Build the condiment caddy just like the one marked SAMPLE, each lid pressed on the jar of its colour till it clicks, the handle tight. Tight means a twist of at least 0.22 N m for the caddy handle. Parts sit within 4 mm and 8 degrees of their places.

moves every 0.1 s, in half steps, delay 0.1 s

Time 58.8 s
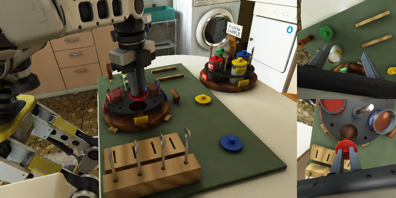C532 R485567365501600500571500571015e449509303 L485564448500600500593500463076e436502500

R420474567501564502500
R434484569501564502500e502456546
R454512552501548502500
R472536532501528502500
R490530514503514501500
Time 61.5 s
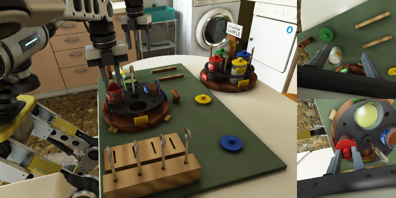C532 R467571381500600500597500524026e450502313 L485564448500600500593500463076e436503501

R502444499
R503418501e479466500
R508410498500504500500e477464501 L497502499
R534434483503522501500e482484491 L484506484
R566470464507540502500e492506482 L468512466e501488489
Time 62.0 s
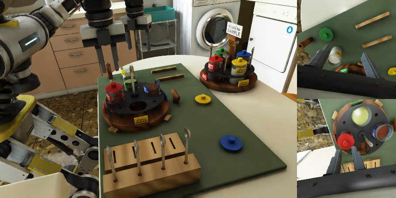C532 R468555381500600500597500523026e446495312 L485564448500600500593500462076e436503501

R584504455509548501500e499518477 L453516450
R586526454508550500520 L447520445
R587538456508550498500 L456530455
R587544456510550497500 L471536469
R587544456510548497500 L485524486
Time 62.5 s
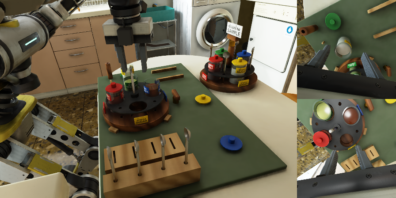C532 R489555370501600507598500481046e447500307 L473569436501600500593500462076e437500497

R587542456507548496500 L494508495
R587542456506548494500e514520504
R587542456506550494500
R587542456506550494500
R587542456506548492500
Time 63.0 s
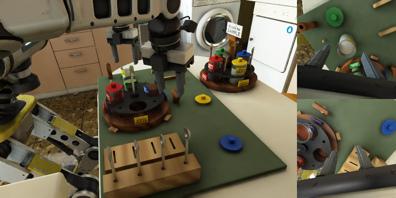C532 R512567358509599512579501439046e450507307 L471573434500600500593500463076e438501496

R587542456505548490500
R589542455505550490500
R589542455505548490500
R585544456503546491500
R567548466502538493500
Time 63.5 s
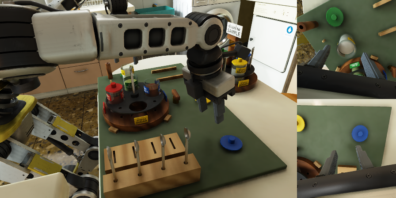C532 R536578346521597511544500410046e457517313 L471573434500600500593500463076e438501496

R547548477500526494500
R526530490501514496500
hold
hold
hold
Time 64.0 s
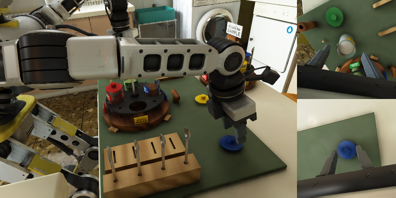C532 R547587340527596507524500403046e462525320 L472573434500600500593500463076e438501496

L500516500
L500532500
L499538498
L499534498
L500522500
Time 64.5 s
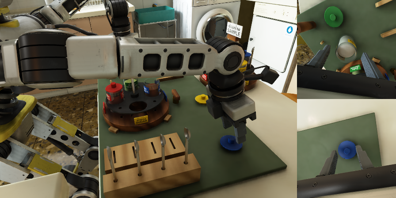C532 R547587340527596507524500403046e462525320 L472578434500600500593500462076e440503496

L500508500500500500460
L498500501500500500460
L498498501500500500460
L502500499500500500490
L502496499500500500490
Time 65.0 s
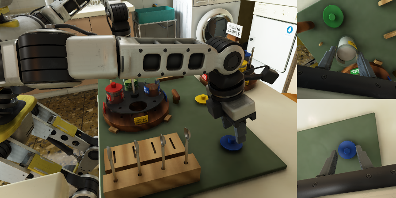C532 R547587340527596507524500403046e462525320 L471581434500600500593500462051e441504496

L500478500500500500490
L500456500e486478502
L500426500e478468503
L501402497500502500500e475464500
L503392491500508500500e481464491
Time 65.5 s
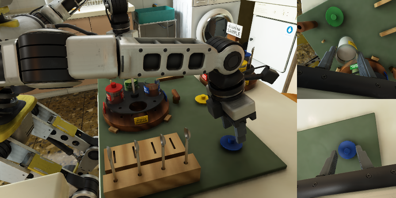C532 R547587340527596507524500403046e462525320 L471572434500600500593500463051e438500496

L505396477500518500500e491466478
L510412451500536500500e509470455
L515428428500552500500e526478435
L520446410500564500500e535488420
L522460403500572500500e539496412
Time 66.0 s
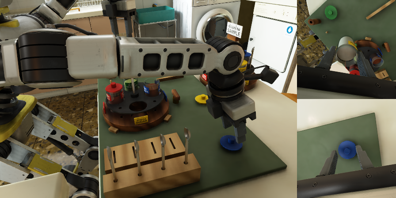C532 R547587340527596507524500403046e462525320 L474546424500600500580500440051e438492487

L523468399500576500500e539504406
L524472398499576498500e534508401
L524476396499576498500e526512395
L522476397499576498500e516516390
L521484401500574500500e509520388
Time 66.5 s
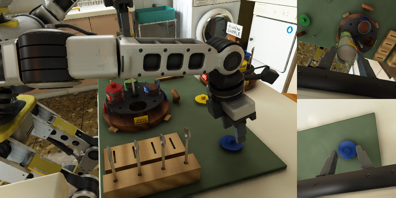C532 R547587340527596507524500403046e462524320 L480537397500600500523500403051e448493460

L521496407500570500500e500524393
L519518421497560499500
L514540439499546498500
R500500500 L511552461499530498500
L507556477499518498500
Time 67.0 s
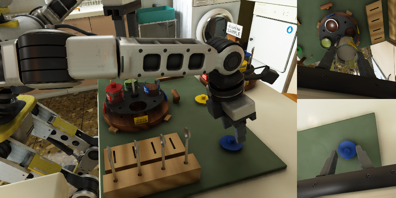C532 R547587340527596507524500403046e462525320 L485540374500600500464500407051e449500434

L503556491
L501554497500502500500
L500552500
L500552500
L500552500
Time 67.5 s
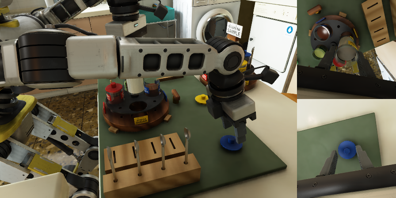C532 R547587340527596507524500403046e462525320 L486555371500600500457500410051e452507434

L500548500
L500528500
hold
hold
hold
hold
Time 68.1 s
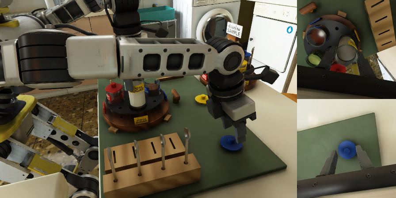C532 R547587340527596507524500403046e462525320 L486565371500600500457500410051e454511436

L498506501501502502500
L498516501
L498528501500502500500
L500534500
L500538500
L500538500
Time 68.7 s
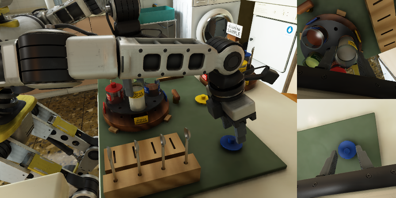C532 R547587340527596507524500403046e462525320 L485570371500600500455500410051e455514436

L500530500
L500520500
L500512500
hold
hold
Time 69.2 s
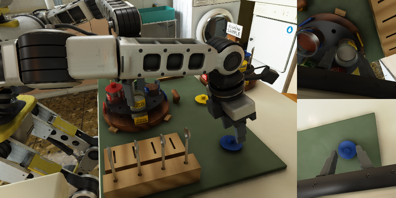C532 R547587340527596507524500403046e462525320 L485577371500600500455500410051e456518437

R500524500
R500544500
R500536500
hold
hold
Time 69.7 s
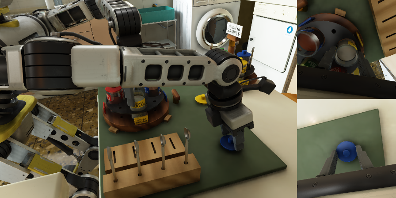C532 R546593340527596507524500403046e462528320 L485577371500600500455500410051e456518437

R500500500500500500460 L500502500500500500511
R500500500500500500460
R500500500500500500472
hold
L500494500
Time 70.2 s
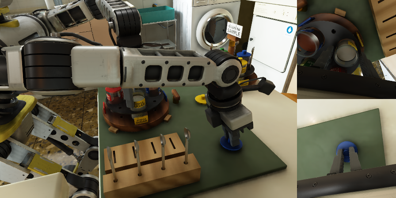C532 R546593340527596507524500403015e462528320 L485578371500600500455500410062e456518437

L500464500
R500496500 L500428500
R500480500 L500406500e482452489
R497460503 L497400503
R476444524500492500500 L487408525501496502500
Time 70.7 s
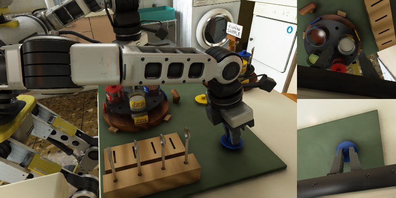C532 R546591340527596507524500403015e462527320 L485562371500600500456500410062e454511436

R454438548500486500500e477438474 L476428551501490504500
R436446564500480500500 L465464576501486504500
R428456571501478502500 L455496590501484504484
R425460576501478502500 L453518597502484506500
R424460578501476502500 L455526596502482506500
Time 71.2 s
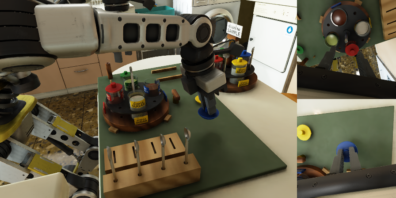C532 R532576355526596511539500408015e457513314 L477550388497600500465500406046e453501452

R422460577501476502500 L454530594502482506500e485498599
R423460577501476502500 L454532594502482506500
R423460577501476502500 L454532594502484506500
R424462578501476502500 L454532594502484506500
R425468576500478500500e491468519 L454530594502482506500e461514590
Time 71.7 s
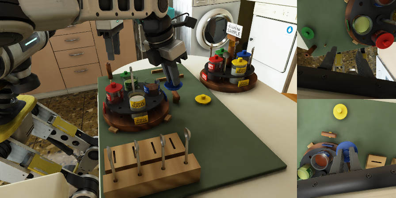C532 R511565376523596516558500419015e452504313 L464558414493600501481499402046e448502480

R432480570500480500500e495472523 L454530594502482506500e454516588
R449510550501484502500 L454530594502484506500e448524588
R470536531501490502500 L456532594502484506500e441530586
R487530512 L455530592502482506500e434534582
R497510503 L457532589502484506500e430538577
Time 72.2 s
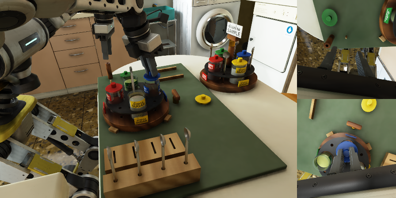C532 R497566390520596519569500428015e451499317 L452566439489599500497500400046e435508505

L464538572501488504500e439538559
L474542552501490502500
L488528527
hold
L500500500501500502500
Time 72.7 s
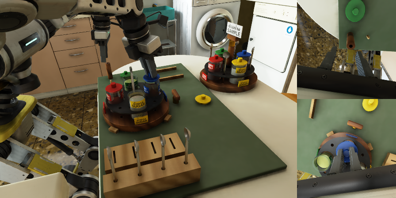C532 R497567390520596519569500428015e452500317 L445575454487599499506500400046e420517519

R500500500
hold
R498506501
R497514499
R499516498
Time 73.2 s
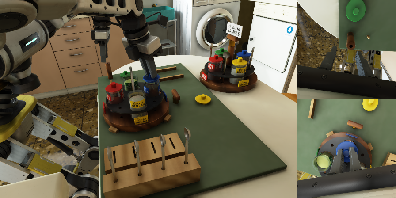C532 R497568390520596519569500428015e452500317 L445575454486599499506500400046e421517519

R500516500
R500516500
R500516500
R500522500
R500526500498500501500
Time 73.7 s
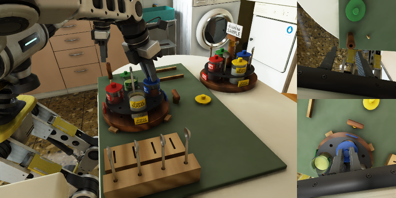C532 R497570390520596520569500428015e452501317 L445575454486599499506500400046e421517519

R499526498
hold
hold
R499514498
R499504498499498503511
R499500498
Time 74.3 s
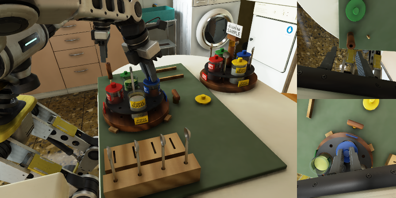C532 R497570390521596520569500428015e452501317 L445575454486599499506500400046e421517519

R500500500499500503500
hold
R500496500 L502500499501500497500
R500472500 L513502494502500485500
R503448495 L522504489502500472500
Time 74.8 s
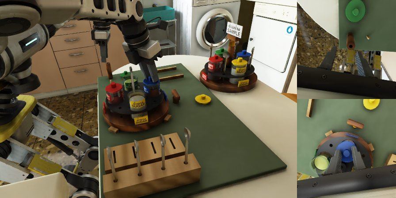C532 R497570390520596519569500428026e452501317 L445575454488599500506500400046e421517519

R519448467495506504500 L516502491500500479500
R536464436492510509520 L505500496500500492500
R547484416491514511500e495502485
R552498406490516514500e499506490 L500500500
R555502403490516514500
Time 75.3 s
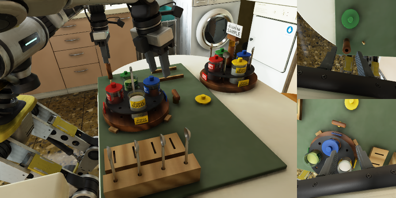C532 R505560375515598512563500422046e450500314 L448575452500600500506500400046e420517519

R555504403490516514500
R553504403490516514500
R551506408490514514500
R543518424491512511500
R533528444494510506500
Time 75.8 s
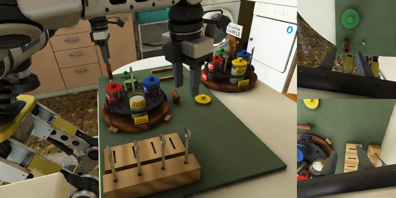C532 R519561350502600503552501414046e453505315 L448575452500600500506500400046e420517519

R518522469495506504500
R507508489
hold
hold
L500520500
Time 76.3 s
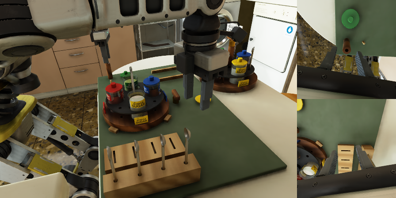C532 R523565344500600500548500412046e456509317 L448575452500600500506500400046e420517519

L500538500
L499546498
L499542498
L499526498
L500508500500500500460
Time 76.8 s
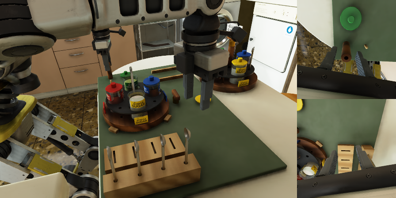C532 R523565344500600500548500412046e456509317 L448585452500600500506500400046e422520519

L500500500500500500460
L500500500500500500468
hold
L500494500
L500460500e491478499
L501422497500498500500e487462498
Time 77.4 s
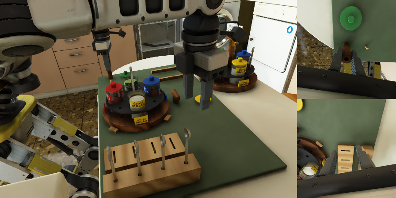C532 R523565344500600500548500412046e456509317 L448584452500600500506500400021e423520519

L508408485500488500500
L517416467500474500500
L529434445500456500500
L539450425500442500500e556440430
R500500500 L544460415500434500500e556440417
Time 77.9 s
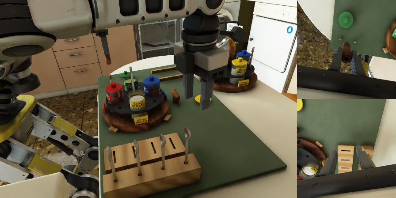C532 R523565344500600500548500412046e456509317 L451564445500600500525500403021e426509513

L546464412500430500500e549448415
L544466413498430501500e542454413
L544466413497430499500
L546466412499430498500
L546466414500430500500
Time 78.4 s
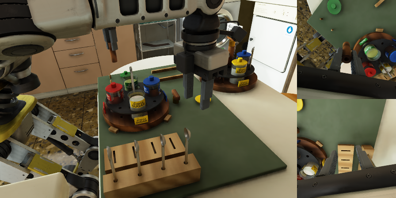C532 R523564344500600500548500412046e456508317 L463553422500600500578500438021e439494489

L544466415500430500500
L544466415499432498500e509474401
L546466412499432498500
L544468415499432498500
L537486430499442498500
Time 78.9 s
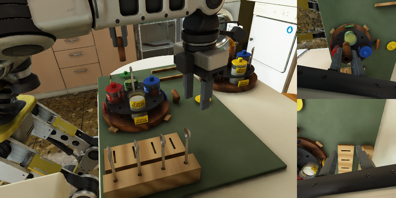C532 R523565344500600500548500412046e456508317 L476544398499600501600501498021e443488462

L529504445499456498500
L518508469499476498500
hold
L501500502498498501500
hold
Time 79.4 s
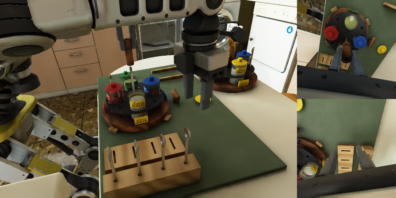C532 R523565344500600500548500412046e456508317 L482543386500600500595500531021e444489447

L500502500
L500508500
L500514500
L500518500
L500518500
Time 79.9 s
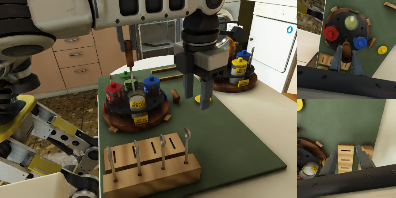C532 R523565344500600500548500412046e456508317 L482545386500600500595500532021e445490448

L500512500
hold
hold
hold
L500530500
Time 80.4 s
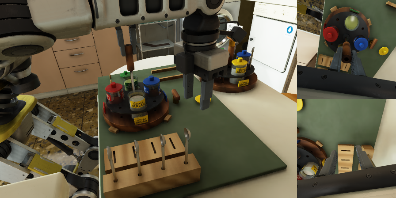C532 R523565344500600500548500412046e456508317 L482547386500600500595500532021e445491448

L500560500
L500574500e513518500
L500572500500500500500
L500560500
L500544500
